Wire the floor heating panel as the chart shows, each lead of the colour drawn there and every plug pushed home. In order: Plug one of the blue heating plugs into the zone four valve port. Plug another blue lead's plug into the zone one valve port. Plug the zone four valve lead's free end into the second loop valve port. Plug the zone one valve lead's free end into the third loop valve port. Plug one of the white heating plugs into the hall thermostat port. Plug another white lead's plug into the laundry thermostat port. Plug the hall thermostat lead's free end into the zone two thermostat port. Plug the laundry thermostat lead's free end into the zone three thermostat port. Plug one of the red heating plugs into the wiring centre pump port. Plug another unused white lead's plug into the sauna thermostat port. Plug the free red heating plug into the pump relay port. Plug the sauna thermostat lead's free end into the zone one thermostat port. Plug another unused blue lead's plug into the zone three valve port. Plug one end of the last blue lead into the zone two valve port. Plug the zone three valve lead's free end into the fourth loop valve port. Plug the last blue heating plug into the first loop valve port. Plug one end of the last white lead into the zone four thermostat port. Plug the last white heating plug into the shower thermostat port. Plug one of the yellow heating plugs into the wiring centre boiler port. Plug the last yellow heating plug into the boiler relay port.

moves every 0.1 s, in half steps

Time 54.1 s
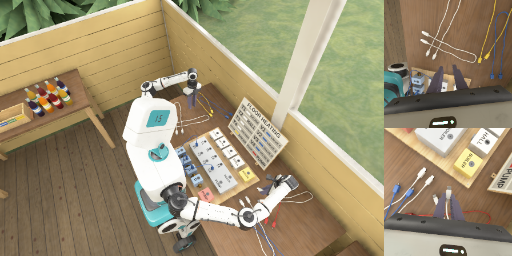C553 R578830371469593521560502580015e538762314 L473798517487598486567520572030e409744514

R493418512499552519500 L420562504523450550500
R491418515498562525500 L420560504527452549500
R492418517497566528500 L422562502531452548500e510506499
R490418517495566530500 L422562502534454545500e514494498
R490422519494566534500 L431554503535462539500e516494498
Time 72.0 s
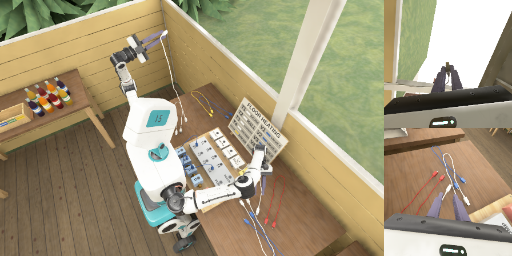C553 R570821363497577436400500504033e539743344 L452649512585482550465410527015e382729507

hold
hold
hold
hold
hold
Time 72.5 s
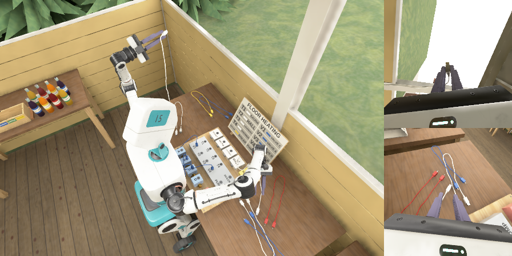C553 R570821363497577436400500504033e539743344 L452649512585482550466410527015e382729507

hold
hold
hold
hold
hold
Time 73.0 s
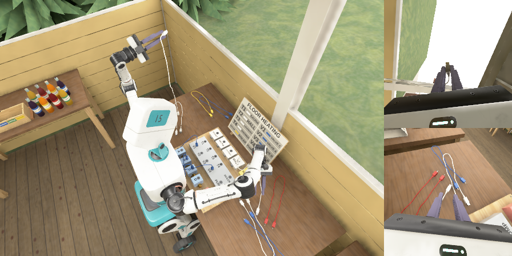C553 R570821363497577436400500504033e539743344 L452649512585482550466410527015e382729507

hold
hold
hold
hold
hold
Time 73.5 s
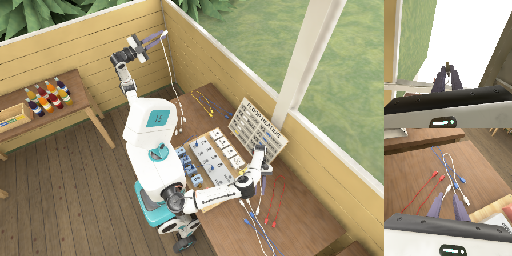C553 R570821363497577436400500504033e539743344 L452649512585482550465410527015e382729507

L505502505
L511504512502500499500
L520506520
L528510528
L537512538501500502500
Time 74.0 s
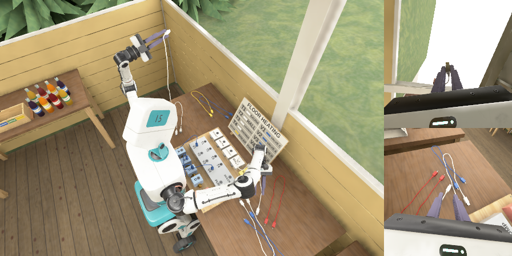C553 R570821363497577436400500504033e539743344 L456650516585482550465410526015e382732507

L544514544502500501500
L547516548502500501500
L548518550
L550516549502500501500e501508502
L550516549e501506502
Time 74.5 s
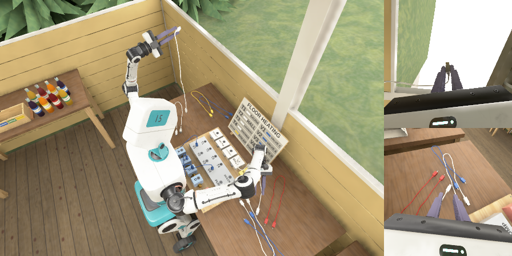C553 R570821363497577436400500504033e539743344 L469655529585483549467409524015e383735509

L548516550502498499500
L548518550502498499500
L550516549502500501500
L549516547502500501500
L549520545502500501500
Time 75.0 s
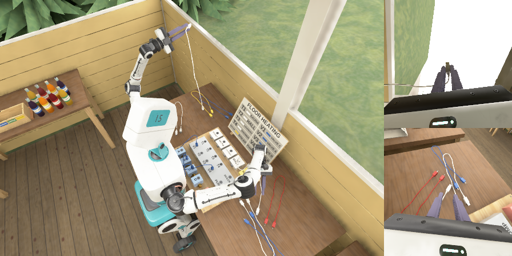C553 R570821363497577436400500504033e539742344 L483659543585482549468408523015e386736510

L546526542
L541542533499500504500
L534558520496502509500
L528578503495502514500
L522598490494504518500
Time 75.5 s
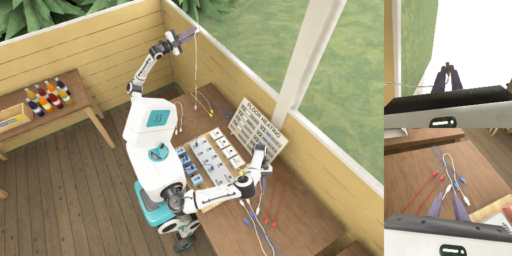C553 R570821363497577436400500504033e539742344 L493673551587489549474406524015e387739511

L520612480491506521500
L518616473488508524500
L519614460486510526500
L522608449485510529500
L527602435483512529500
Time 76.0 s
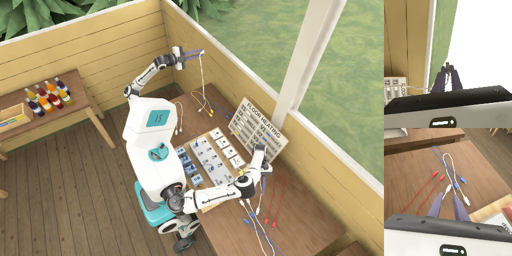C553 R570821363497577436400500504033e539742344 L499704541590514542498407536015e382744510

L530596426479514532500e515486502
L533590419478516535500
L531586413477516533500
L533590413477516533500
L532588415477518531500
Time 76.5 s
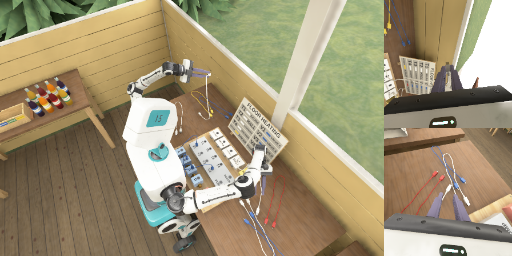C553 R570821363497577436400500504033e539742344 L508730519585547523531420552015e389740511

L532588415475520531500
L532586415475520529500e549482504
L534586415475518529500
L532586415474518527500
L532588415474520527500
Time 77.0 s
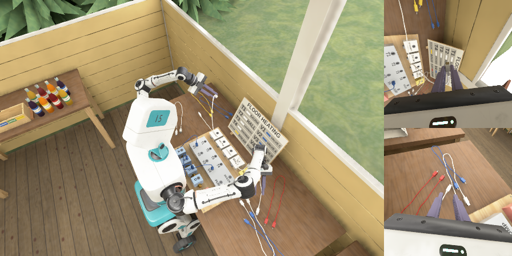C553 R570821363497577436400500504033e539743344 L517754495569572494560447560015e403737513

L532588415474522525500
L531588413474520525500e567508497
L532586415473520523500e571512494
L534586415471520522500e576522491
L534588417473520522500
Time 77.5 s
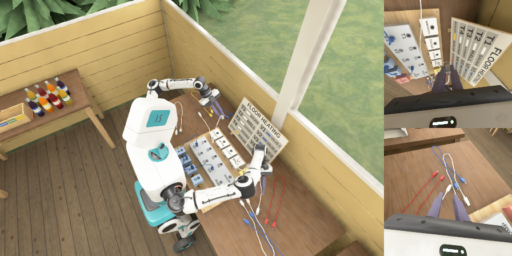C553 R570821363497577436400500504033e539742344 L526779472546580462581480555015e423740512

L533590419476516519500
L533590421479512514500
L533590427486508508500e560544478
L533590438491506504500e554540476
L529588451e538538480
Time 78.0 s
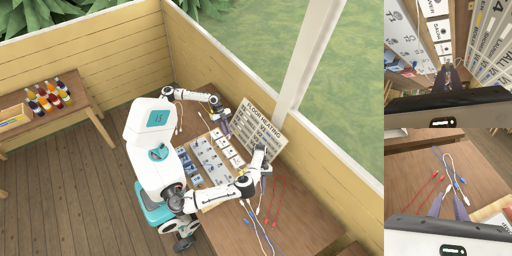C553 R570821363497577436400500504033e539742344 L536804451530577443588500547015e442752506

L522582463e530538482
L513566478e519532487
L508550490e509520494
L501536498
L500520500
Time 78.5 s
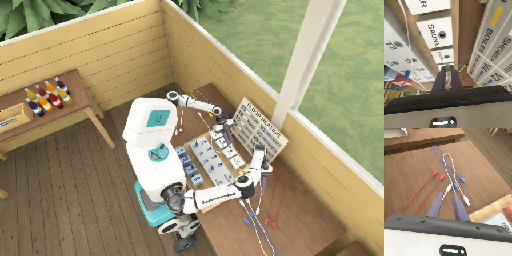C553 R570821363497577436400500504033e539743344 L539821445531576443588500547015e447760503

L501508502
hold
hold
hold
hold
L500506500
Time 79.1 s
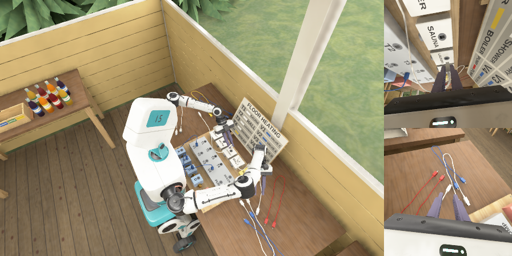C553 R570821363497577436400500504033e539743344 L539822445531576443588499547015e447760503

L500512500
L498518501
L498522501
L500520500
L500516500
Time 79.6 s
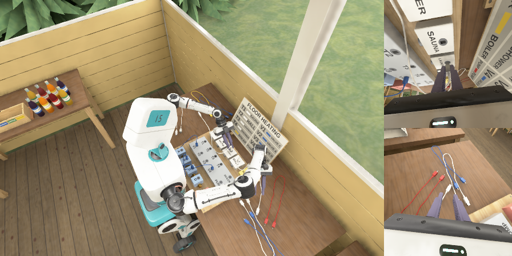C553 R570821363497577436400500504033e539743344 L539827445531576443588500547015e447763502

L500510500
L500510500
R500502500 L499510498501500502500
hold
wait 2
L499508498
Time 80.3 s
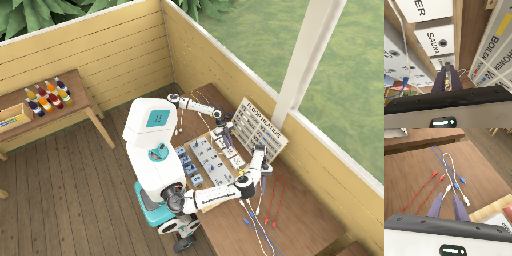C553 R570821363497577436400500504033e539743344 L539828445531576443588500547015e447764502

L499514498
L499520498
L499526498
L499528498
L499528498
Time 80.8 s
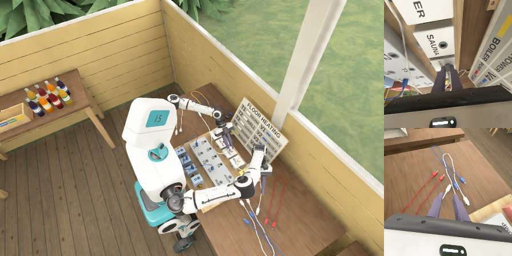C553 R570821363498577436400500504033e539743344 L539830445531576443588500547015e447765502

hold
hold
hold
L499526498
hold
L499528498
L499530498
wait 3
L499514498
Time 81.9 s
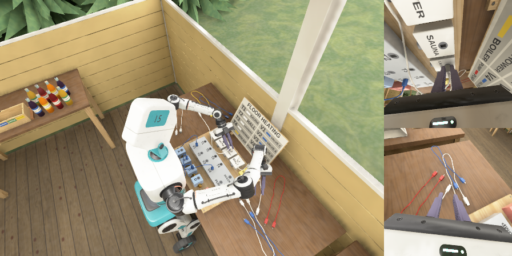C553 R569821363498577436400500504033e539743344 L539830445531575442588500547015e447766502

L499502498502500501515
L499498498
hold
hold
hold
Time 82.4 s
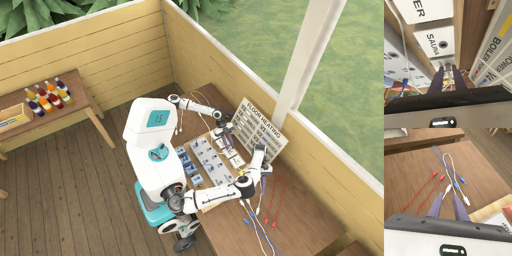C553 R570821363497577436400500504033e539743344 L539830445530576443588500547030e447765502

hold
R499502498 L499498502
R499510490498500501500 L497492505e501490502
R498522478496500501500 L496482509e499484504
R500540459494500500500 L492466517
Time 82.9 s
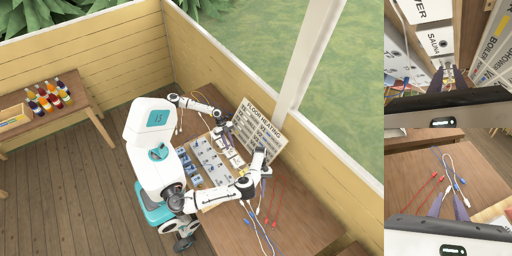C553 R570824359497575434400500504033e539744343 L538827447530576443588500547030e446763503

R500554444492500500500 L489448521
R498560443492500500500 L486424526
R497558449492498500500 L483410529
R497548466 L478408537502500501500e475450517
R499536480 L470416545505502503500
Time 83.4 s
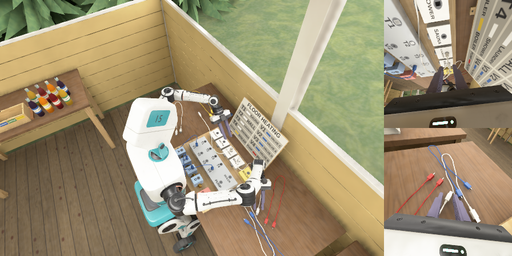C553 R569839346498571429400500503033e540751338 L533805455530577444588499547030e440753507

R500524492 L459432558508502506500
R499514496 L448450571512500507500
R498508499 L439470582515500509500
R496504501500500500467 L434480587517500508500e448476515
L431484592517500510500e452476513
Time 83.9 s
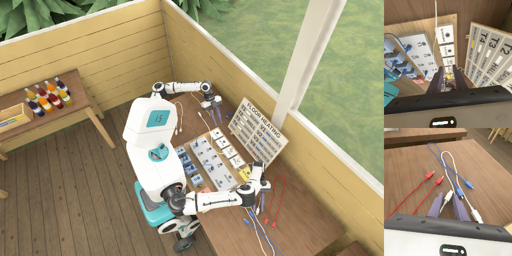C553 R569842346498571429400500503032e540753338 L517793477525586455588499547030e427745511

L429484595517502510500e453484510
L431486594517500510500e454486508
L431484592517500510500e456484505
L431484592517500510500
L432486590517500510500
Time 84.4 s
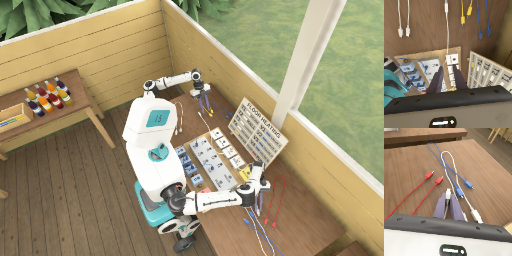C553 R569842346498571429400500503015e540753338 L497789502517593469588500547030e414741513

L440488580517500510500
L451488566515502509500
L467492548510502506500
L479494530505500503500
L491498513
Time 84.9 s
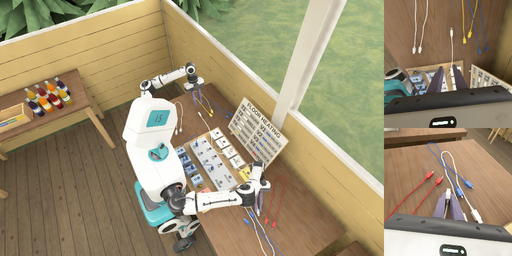C553 R569842346498571429400500503015e540753338 L487786516512597477588500547030e409741514

L499500502502500501500
hold
hold
hold
R500494500 L502510501507500502497
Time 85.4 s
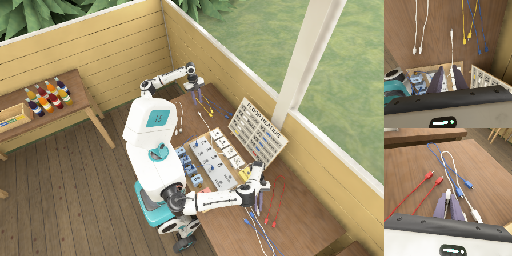C553 R569842346498571429400500503015e540753338 L487787516511597479588500547030e409741514

R498482501 L505522503517500508500
R497460505504500501500 L509538502531502515500e520490497
R494440510512500505500 L513556503544504520500e534488495
R490418517521498509500 L516570506556504525500e556490492
R484404525528496511500 L518580508563504529500
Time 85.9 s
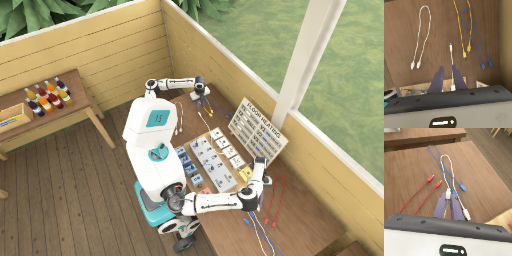C553 R567826349496579439400495501015e540744330 L490801518493598518590499544027e417739513

R478394535537496515500e485432434 L520582507568504530500
R476390541544494518500 L518582508566504531500
R471396549546494517500 L516574506558504526500
R465410555545494515500 L514562505549504522500
R457430567540492512500 L509542504535504516500
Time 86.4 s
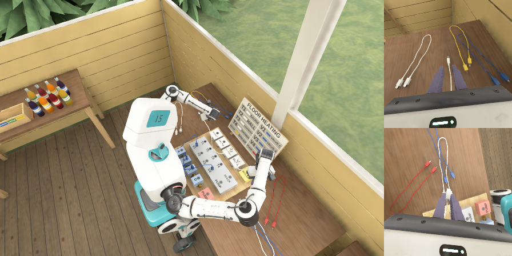C553 R558799362486596475402483490015e535730312 L495821519472570566592500540027e447745503

R452452578536492511500 L507526502521502511500
R445478591534492510500
R441496598531492508500 L501504502
R436506603529494507500
R435512608526494506500e508502529 L500500500500500500500
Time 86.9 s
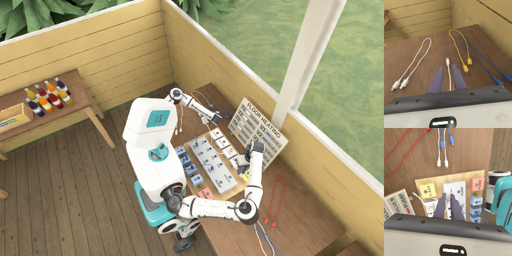C553 R542795388479598502405480477015e535730313 L495823520470565570592500540027e453749499

R435512608526494506500
R435512608528492505500
R435514608530492505500
R435514608530494505500
R435512610528494503500
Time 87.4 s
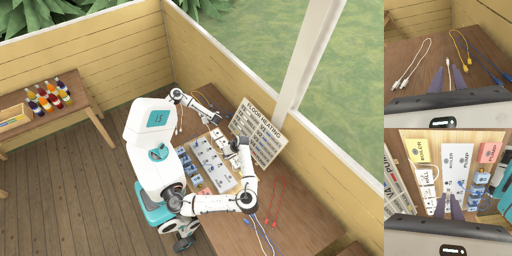C553 R524798418474593525407483466015e538733324 L495823520470564570592500540027e453749499

R435512610528494503500
R436514605530494503500
R441518600533494502500
R450530585535494501500
R460542568535494501500
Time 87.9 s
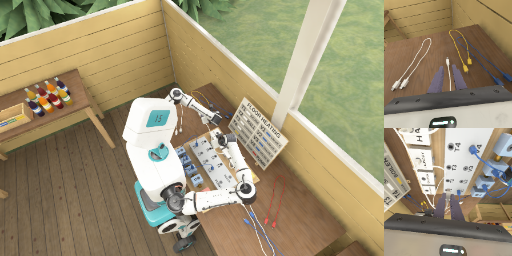C553 R507804444469582549410492457015e539740337 L495823520470564570592500540027e453749499

R473552546532494502500
R485560529527496501500
R495560514521498501500
R499550502512498499500
R500536500
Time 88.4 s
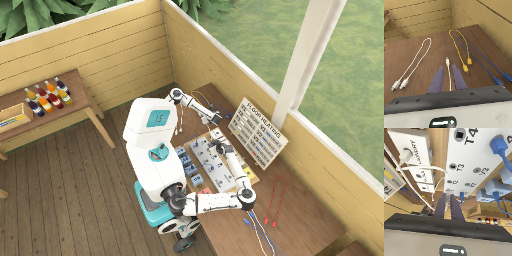C553 R504818449467571563412500453015e540755335 L495823520470564570592500540027e453749499

R502522499
R502510499
hold
hold
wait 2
R500508500
